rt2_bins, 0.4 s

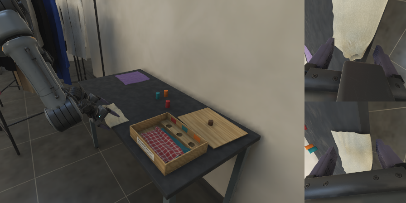R 380 -93 771, 70 0 -71, -71 0 -70, 84. L 382 79 772, 70 0 -71, -71 -1 -70, 87. Base. Camera 85 -970 1402, 48 73 -48, 84 -55 1

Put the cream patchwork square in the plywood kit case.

0 128 128 129 128 128 128 27 127 127 128 129 127 128 28 128 128 128
